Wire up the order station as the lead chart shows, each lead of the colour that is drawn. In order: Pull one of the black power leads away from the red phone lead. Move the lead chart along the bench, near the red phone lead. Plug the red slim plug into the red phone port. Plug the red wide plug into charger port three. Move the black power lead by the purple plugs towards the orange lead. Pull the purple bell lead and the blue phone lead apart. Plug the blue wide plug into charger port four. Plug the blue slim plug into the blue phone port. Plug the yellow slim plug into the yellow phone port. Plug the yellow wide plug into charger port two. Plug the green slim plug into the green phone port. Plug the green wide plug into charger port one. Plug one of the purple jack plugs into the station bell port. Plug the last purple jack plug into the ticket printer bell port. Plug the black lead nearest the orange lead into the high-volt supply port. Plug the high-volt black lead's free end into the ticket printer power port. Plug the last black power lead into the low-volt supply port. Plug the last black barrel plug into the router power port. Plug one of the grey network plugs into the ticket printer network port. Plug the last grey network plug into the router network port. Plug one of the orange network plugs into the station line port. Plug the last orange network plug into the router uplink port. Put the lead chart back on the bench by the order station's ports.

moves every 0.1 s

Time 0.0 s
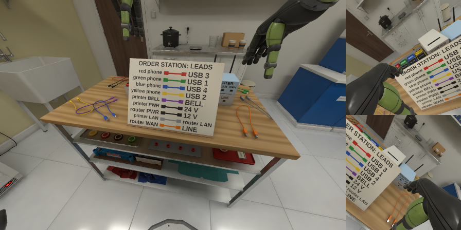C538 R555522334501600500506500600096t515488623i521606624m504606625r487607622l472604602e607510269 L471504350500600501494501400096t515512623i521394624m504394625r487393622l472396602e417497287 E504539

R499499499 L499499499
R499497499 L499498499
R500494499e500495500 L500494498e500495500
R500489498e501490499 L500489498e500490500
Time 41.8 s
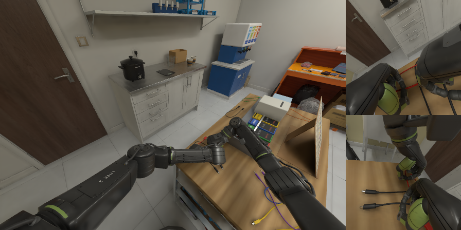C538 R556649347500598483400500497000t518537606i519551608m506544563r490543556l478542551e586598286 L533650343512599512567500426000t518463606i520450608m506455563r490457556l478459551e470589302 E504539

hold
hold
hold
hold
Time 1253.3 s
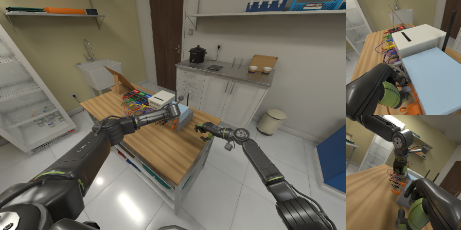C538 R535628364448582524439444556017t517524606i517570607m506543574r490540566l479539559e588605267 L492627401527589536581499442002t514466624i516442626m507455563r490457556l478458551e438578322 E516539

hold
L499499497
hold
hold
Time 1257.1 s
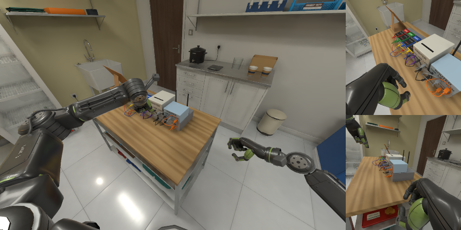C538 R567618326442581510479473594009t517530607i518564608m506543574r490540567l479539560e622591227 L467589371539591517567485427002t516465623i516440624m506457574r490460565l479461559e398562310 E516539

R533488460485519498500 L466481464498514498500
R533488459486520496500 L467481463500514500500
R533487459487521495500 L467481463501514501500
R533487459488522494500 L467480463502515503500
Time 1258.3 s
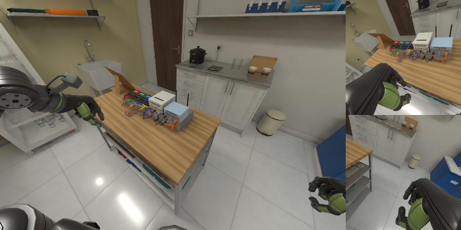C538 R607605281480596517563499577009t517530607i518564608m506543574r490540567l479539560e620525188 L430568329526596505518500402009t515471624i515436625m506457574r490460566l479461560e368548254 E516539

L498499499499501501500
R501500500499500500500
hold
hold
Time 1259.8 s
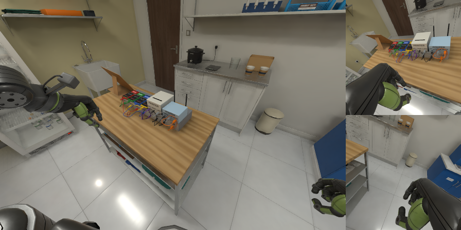C538 R607606281480596517564500576009t517530607i518564608m506543574r490540567l479539560e617525188 L429567329525597504517500401009t515471624i515436625m506457574r490460566l479461560e365548254 E516539

B499542449
B499550441
B500555436
B500554436
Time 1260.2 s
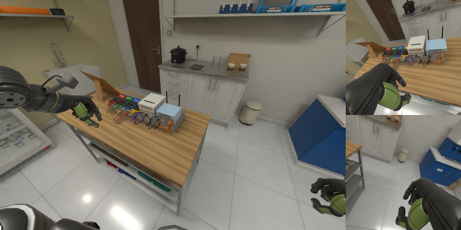C538 R607605281481597517564500577009t517530607i518564608m506543574r490540567l479539560e620525188 L429568329526596504517500401009t515471624i515436625m506457574r490460566l479461560e368548254 E516539

L504499502 B499551439
B499543447
B500533459
B500521474
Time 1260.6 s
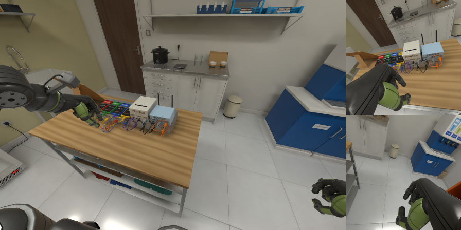C538 R608605280481597517564499576009t517530607i518564608m506543574r490540567l479539560e621525187 L430568329526596504517499401009t515471624i515436625m506457574r490460566l479461560e370548254 E516539

B499509489
B500503498
B500504501
R500499500 B500508501
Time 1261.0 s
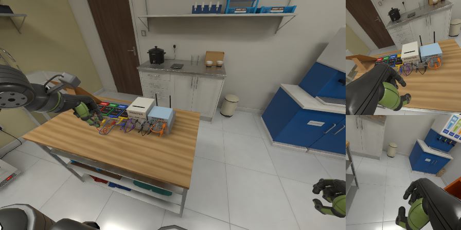C538 R608606280480597517565500576009t517530607i518564608m506543574r490540567l479539560e619525188 L430568329525597504517500401009t515471624i515436625m506457574r490460566l479461560e367548254 E516539

B500512500
B500515500
B500519500
B500522500
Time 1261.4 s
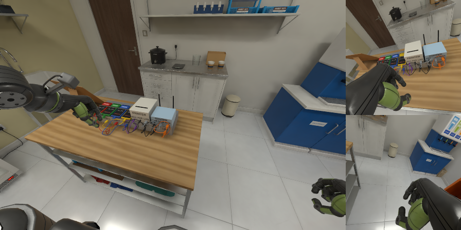C538 R608605280480597517564500577009t517530607i518564608m506543574r490540567l479539560e619525188 L429568329526597504517500401009t515471624i515436625m506457574r490460566l479461560e368548253 E516539

B500525500
B500528500
B500531500
B500534500
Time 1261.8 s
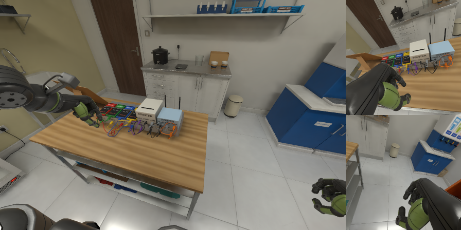C538 R608605280480597517564500577009t517530607i518564608m506543574r490540567l479539560e619525188 L429568329525597504517500401009t515471624i515436625m506457574r490460566l479461560e367548254 E516539

B500537500
B500541500
B500544500
B500546500
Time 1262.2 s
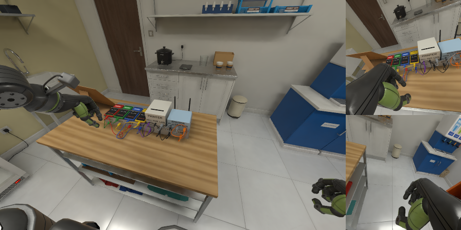C538 R608605280480597517564500576009t517530607i518564608m506543574r490540567l479539560e619525188 L429568329526597504517500401009t515471624i515436625m506457574r490460566l479461560e367548254 E516539

B500548500
B500550500
B500552500
B500555500
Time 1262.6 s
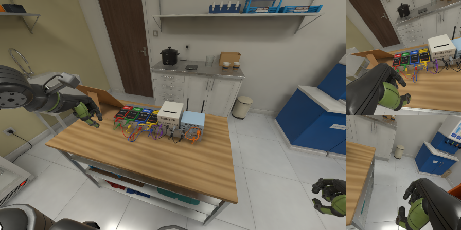C538 R608605280480597517564500576009t517530607i518564608m506543574r490540567l479539560e619525188 L429568329526597504517500401009t515471624i515436625m506457574r490460566l479461560e367548254 E516539

B500557500
B500559500
B500561500
B500562500
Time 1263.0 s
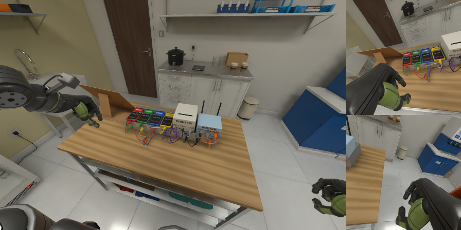C538 R608605280480597517564500576009t517530607i518564608m506543574r490540567l479539560e619525188 L429568329526597504517500401009t515471624i515436625m506457574r490460566l479461560e367548254 E516539

B500563500
B500565500
B500565500
B500567500
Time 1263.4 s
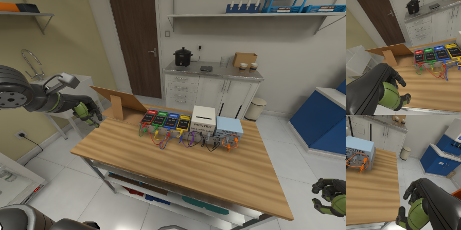C538 R608605280480597517564500576009t517530607i518564608m506543574r490540567l479539560e619525188 L429568329526597504517500401009t515471624i515436625m506457574r490460566l479461560e368548254 E516539

B500567499
B500568499
B500568500
B500568500
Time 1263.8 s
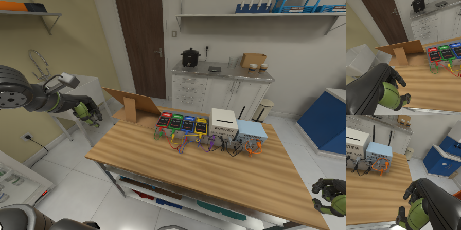C538 R608605280480597517564500576009t517530607i518564608m506543574r490540567l479539560e620525188 L429568329526597504517500401009t515471624i515436625m506457574r490460566l479461560e368548254 E516539

B500568500
B500568500
B500568500
B500567500
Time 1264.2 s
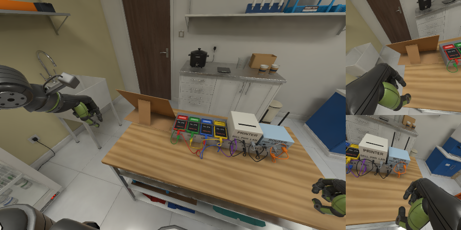C538 R608605280480597517564500576009t517530607i518564608m506543574r490540567l479539560e619525188 L429568329526597504517500401009t515471624i515436625m506457574r490460566l479461560e368548254 E516539

B500566500
B500566500
B500565500
B500563500
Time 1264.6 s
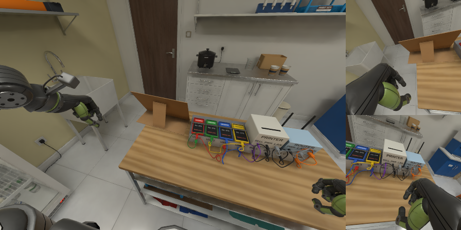C538 R608605280480597517564500576009t517530607i518564608m506543574r490540567l479539560e620525188 L429568329526597504517500401009t515471624i515436625m506457574r490460566l479461560e368548254 E516539

B500562500
B500561500
B500559500
B500557500
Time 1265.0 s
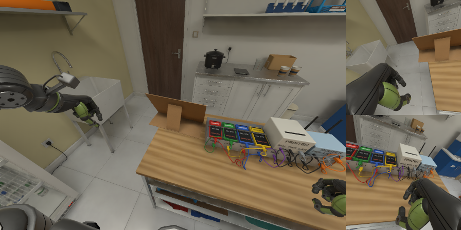C538 R608605280480597517564500576009t517530607i518564608m506543574r490540567l479539560e620525187 L429568329526597504517500401009t515471624i515436625m506457574r490460566l479461560e368548254 E516539

B500555500
B500552500
B500550500
B500548500
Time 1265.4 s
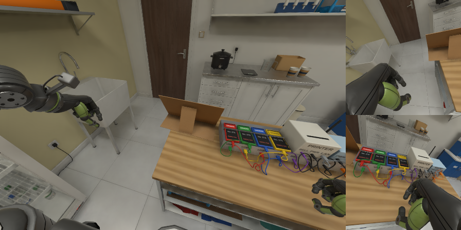C538 R608605280481597517564500576009t517530607i518564608m506543574r490540567l479539560e620525187 L429568329526597504517500401009t515471624i515436625m506457574r490460566l479461560e368548253 E516539

B500546500
B500543500
B500541500
B500538500
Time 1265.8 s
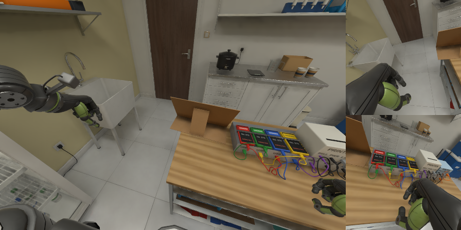C538 R608605280481597517564500576009t517530607i518564608m506543574r490540567l479539560e620525187 L429568329526597504517500401009t515471624i515436625m506457574r490460566l479461560e368548254 E516539

B500535500
B500531500
B500528500
B500525500
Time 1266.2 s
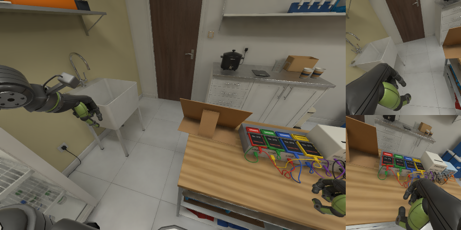C538 R608605280481597517564500576009t517530607i518564608m506543574r490540567l479539560e620525187 L429568329526597504517500401009t515471624i515436625m506457574r490460566l479461560e368548253 E516539

B500522500
B500519500
B500516500
B500512500
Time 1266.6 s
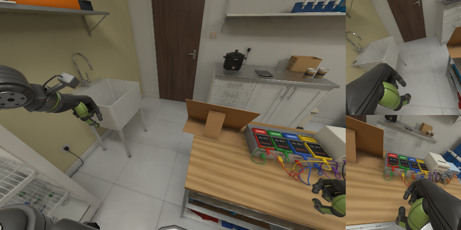C538 R608605280481597517564500576009t517530607i518564608m506543574r490540567l479539560e620525187 L429568329526597504517500401009t515471624i515436625m506457574r490460566l479461560e368548254 E516539

B500509500
B500505500
B500502499
B500502496
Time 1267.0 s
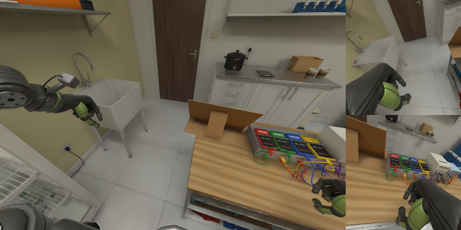C538 R608605280481597517564500576009t517530607i518564608m506543574r490540567l479539560e620525187 L429568329526597504517500401009t515471624i515436625m506457574r490460566l479461560e368548254 E516539

B500505490
B500509483
B500513476
B501517470
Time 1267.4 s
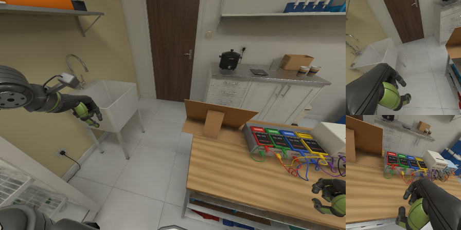C538 R607605280480597517564500577009t517530607i518564608m506543574r490540567l479539560e619525188 L429568329525597504517500401009t515471624i515436625m506457574r490460566l479461560e367548254 E516539

B501520464
B501523458
B501526452
B501529446
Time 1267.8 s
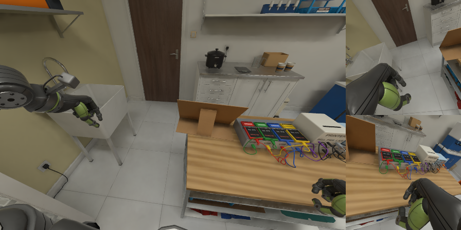C538 R608605280480597517564500577009t517530607i518564608m506543574r490540567l479539560e619525188 L429568329526597504517500401009t515471624i515436625m506457574r490460566l479461560e367548254 E516539

B502531441
B502534437
B502536433
B502539428
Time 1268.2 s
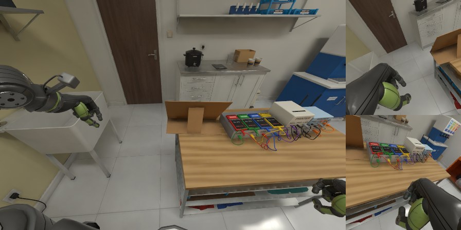C538 R608605280480597517564500576009t517530607i518564608m506543574r490540567l479539560e619525188 L429568329526597504517500401009t515471624i515436625m506457574r490460566l479461560e368548254 E516539

B503541424
B503542422
B503543421
B504544419
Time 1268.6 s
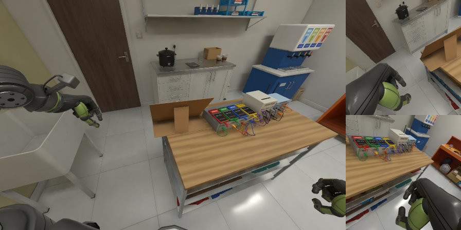C538 R608605281480597517564500576009t517530607i518564608m506543574r490540567l479539560e619525188 L429568329526597504517500401009t515471624i515436625m506457574r490460566l479461560e368548254 E516539

B504544417
B504545415
B503545416
B503546416
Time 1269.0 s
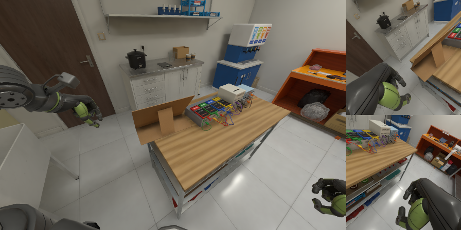C538 R608605280480597517564500576009t517530607i518564608m506543574r490540567l479539560e619525188 L429568329526597504517500401009t515471624i515436625m506457574r490460566l479461560e368548254 E516539

B503545417
B504544418
B504543420
B503541423
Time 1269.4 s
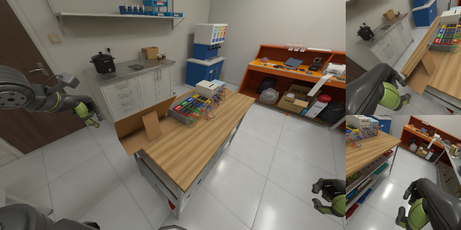C538 R608605281480597517564500576009t517530607i518564608m506543574r490540567l479539560e620525188 L429568329526597504517500401009t515471624i515436625m506457574r490460566l479461560e368548254 E516539

B502540425
B502538429
B502537433
B502535437
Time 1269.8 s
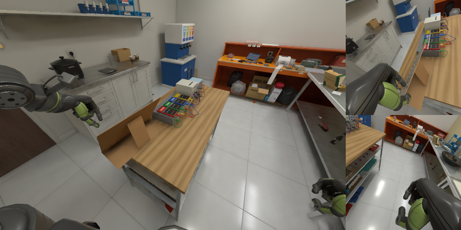C538 R608605280480597517564500576009t517530607i518564608m506543574r490540567l479539560e620525188 L429568329526597504517500401009t515471624i515436625m506457574r490460566l479461560e368548254 E516539

B502532442
B502528447
B501525452
B501522458
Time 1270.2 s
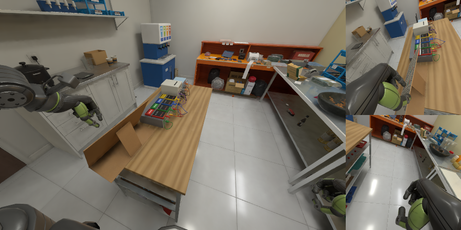C538 R608605280481597517564500576009t517530607i518564608m506543574r490540567l479539560e620525187 L429568329526597504517499401009t515471624i515436625m506457574r490460566l479461560e368548253 E516539

B501519464
B500516471
B500513477
B500509484
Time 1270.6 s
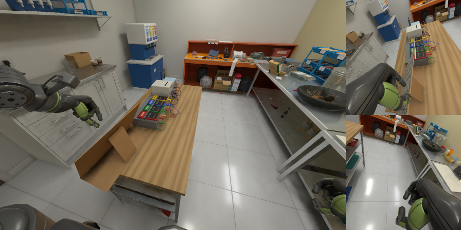C538 R608605280481597517564500576009t517530607i518564608m506543574r490540567l479539560e620525187 L429568329526597504517500401009t515471624i515436625m506457574r490460566l479461560e368548254 E516539

B500505491
hold
B500504500
B500510500
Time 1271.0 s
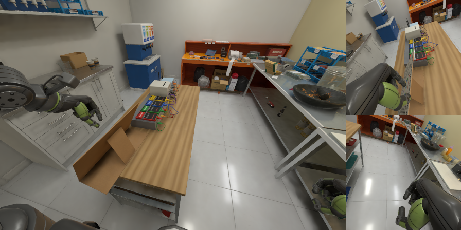C538 R608605280480597517564500576009t517530607i518564608m506543574r490540567l479539560e619525188 L429568329526597504517500401009t515471624i515436625m506457574r490460566l479461560e367548254 E516539

B500516500
B500522500
B500528500
B500534500
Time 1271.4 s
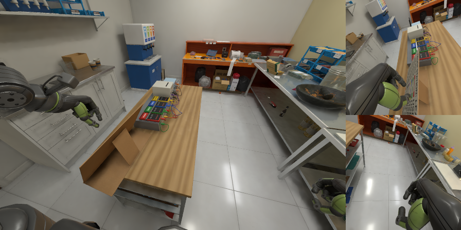C538 R607605281480597517564500576009t517530607i518564608m506543574r490540567l479539560e619525188 L429568329525597504517500401009t515471624i515436625m506457574r490460566l479461560e367548253 E516539

B500539500
B500544499
B500548499
B500552500
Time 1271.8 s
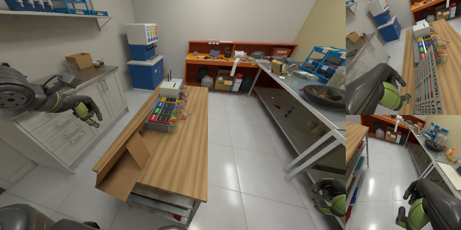C538 R607605280480597517564500577009t517530607i518564608m506543574r490540567l479539560e619525188 L429568329525597504517500401009t515471624i515436625m506457574r490460566l479461560e367548254 E516539

B500555500
B500559499
B500561499
B500563500
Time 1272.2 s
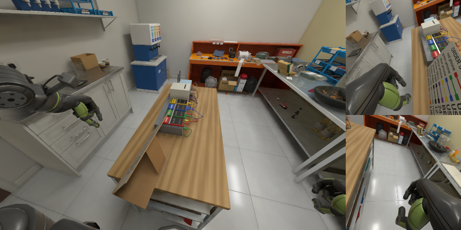C538 R608605280480597517564500577009t517530607i518564608m506543574r490540567l479539560e619525188 L429568329526597504517500401009t515471624i515436625m506457574r490460566l479461560e367548254 E516539

B500565500
B500566499
B500566499
B500565499
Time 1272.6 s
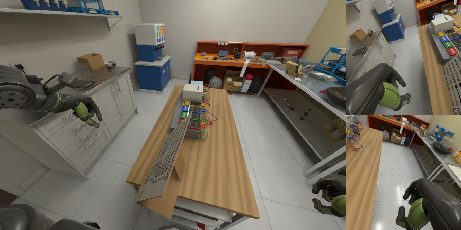C538 R608605280480597517564500576009t517530607i518564608m506543574r490540567l479539560e620525188 L429568329526597504517500401009t515471624i515436625m506457574r490460566l479461560e368548254 E516539

B501564500
B500563500
B500561499
B500558499
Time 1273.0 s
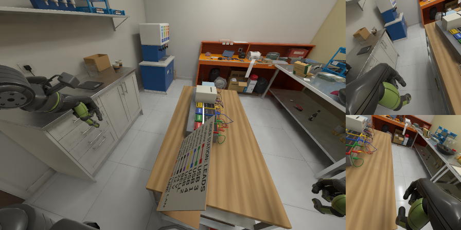C538 R608605280480597517564500576009t517530607i518564608m506543574r490540567l479539560e620525187 L429568329526597504517500401009t515471624i515436625m506457574r490460566l479461560e368548253 E516539

B500555500
B500552500
B500547499
B500542499
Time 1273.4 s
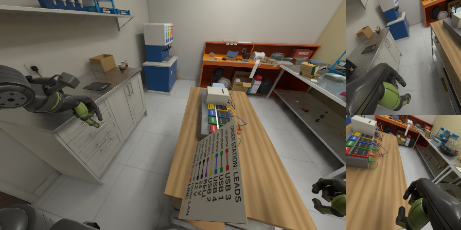C538 R608605280481597517564500576009t517530607i518564608m506543574r490540567l479539560e620525187 L429568329526597504517500401009t515471624i515436625m506457574r490460566l479461560e369548253 E516539

B500537500
B500532500
B500527500
B500521500
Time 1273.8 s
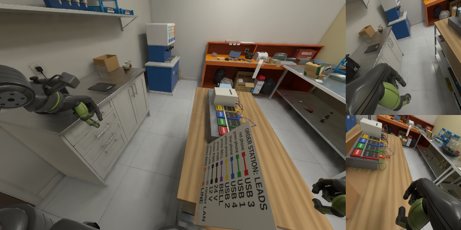C538 R608605280481597517564500576009t517530607i518564608m506543574r490540567l479539560e620525187 L430568329526597504517500401009t515471624i515436625m506457574r490460566l479461560e368548254 E516539

B500515500
B500509500
hold
B500500499
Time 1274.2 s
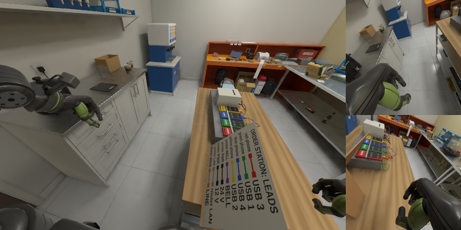C538 R608605280481597517564500576009t517530607i518564608m506543574r490540567l479539560e620525187 L430568329526596504517500401009t515471624i515436625m506457574r490460566l479461560e369548254 E516539

B500501497
B500503495
B501504494
B501505492
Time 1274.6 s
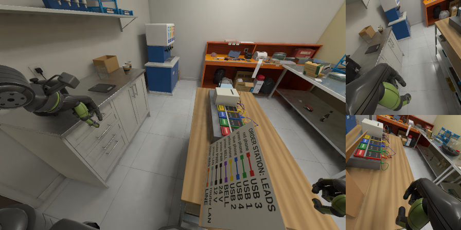C538 R608605280480597517564500576009t517530607i518564608m506543574r490540567l479539560e619525188 L429568329526597504517500401009t515471624i515436625m506457574r490460566l479461560e367548254 E516539

B501506490
B500506489
B501507488
B501508487
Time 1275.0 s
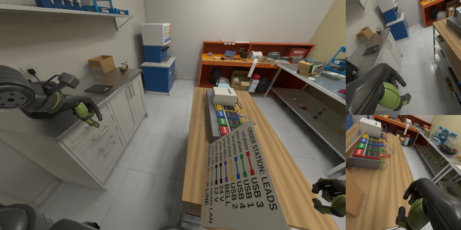C538 R608605280480597517564500576009t517530607i518564608m506543574r490540567l479539560e619525188 L429568329526597504517500401009t515471624i515436625m506457574r490460566l479461560e368548254 E516539

B501508486
B501509485
B501510484
B501510483
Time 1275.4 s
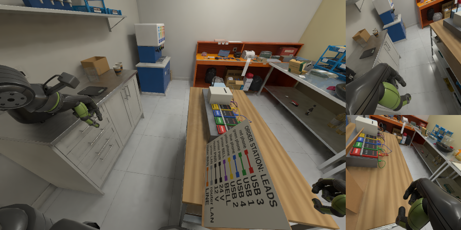C538 R608605280480597517564500576009t517530607i518564608m506543574r490540567l479539560e619525188 L429568329526597504517500401009t515471624i515436625m506457574r490460566l479461560e368548254 E516539

B501510483
B501510483
B501510483
B502510482
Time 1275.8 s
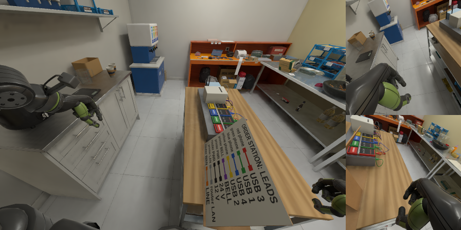C538 R608605280480597517564500576009t517530607i518564608m506543574r490540567l479539560e620525188 L429568329526597504517500401009t515471624i515436625m506457574r490460566l479461560e368548254 E516539

B502510483
B501510483
B501509484
B501509485
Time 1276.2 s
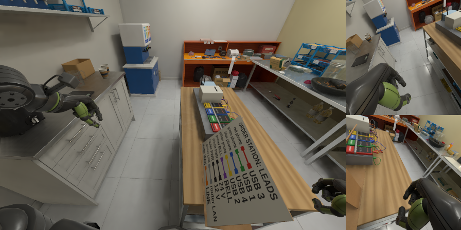C538 R608605280480597517564500576009t517530607i518564608m506543574r490540567l479539560e620525187 L429568329526597504517500401009t515471624i515436625m506457574r490460566l479461560e368548253 E516539

B501508486
B501508487
B501507488
B501506489
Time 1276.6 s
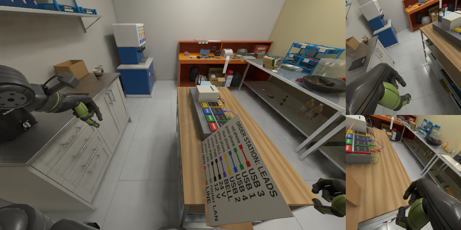C538 R608605280480597517564500576009t517530607i518564608m506543574r490540567l479539560e620525188 L429568329526597504517500401009t515471624i515436625m506457574r490460566l479461560e368548254 E516539

B500505491
B500505492
B500504494
B501503496
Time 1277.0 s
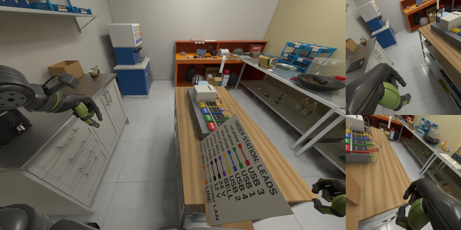C538 R608605280480597517564500576009t517530607i518564608m506543574r490540567l479539560e620525188 L429568329526597504517500401009t515471624i515436625m506457574r490460566l479461560e368548254 E516539

B500501498
hold
hold
hold
